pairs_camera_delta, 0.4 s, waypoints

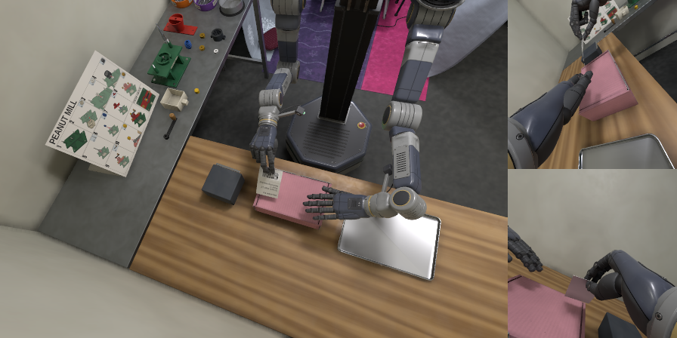R 53 1 881, 9 94 32, -33 34 -88, 0, tips 15 41 123, 24 51 125, 6 53 124, -10 42 56, -22 42 51. L 270 124 893, -3 34 94, 99 16 -2, 29, tips 55 -104 74, 27 -144 97, 4 -154 102, -18 -145 97, -40 -123 85. Base. Camera 1008, -14 -36 -92

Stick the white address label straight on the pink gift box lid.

R: position x=+66 y=+36 z=-23 rotation rx=-0.2 ry=-0.4 rz=-1.3 thumb thumb_x=+3 thumb_y=+15 thumb_z=-6 index index_x=-3 index_y=-9 index_z=-4 middle middle_x=+0 middle_y=-6 middle_z=-3 ring ring_x=+0 ring_y=+0 ring_z=+0 little little_x=+0 little_y=+0 little_z=+0 | L: position x=+0 y=+0 z=+0 grip=-1 thumb thumb_x=+0 thumb_y=+0 thumb_z=+0 middle middle_x=+0 middle_y=+1 middle_z=+0 ring ring_x=+0 ring_y=+1 ring_z=+1 little little_x=+0 little_y=+0 little_z=+1 | base forward=+0 left=+0 turn_left=+0.0
